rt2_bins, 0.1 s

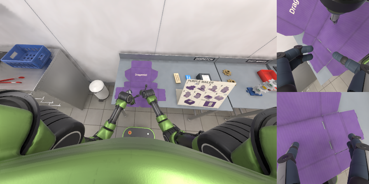R 520 -65 60, 40 -32 -86, -23 -94 25, 126, tips 0 -75 145, 12 74 147, -12 73 147. L 461 92 121, 69 2 -72, -64 -46 -62, 45, tips 0 32 129, 12 -30 130, -12 -31 131. Base. Camera 94 4 944, 44 3 -90, 7 -100 0

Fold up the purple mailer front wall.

0 136 133 125 140 147 137 0 128 128 128 128 128 128 128 128 128 114 125 119 140 129 114 163 128 128 128 128 128 128 128 128 128 128 128 128
